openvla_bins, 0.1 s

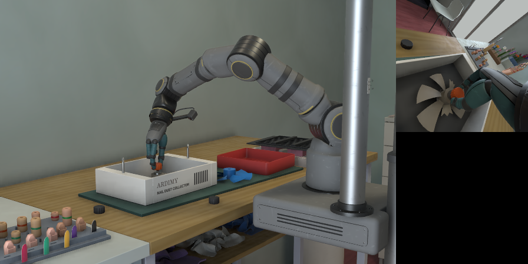R -111 86 1454, 0 99 16, -39 15 -91, 13, tips 13 21 104, 12 55 105, 6 38 53. Base. Camera 385, -1 -99 -15

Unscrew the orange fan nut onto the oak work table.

128 128 128 128 125 127 0 128 128 128 128 128 128 128 128 128 128 128 128
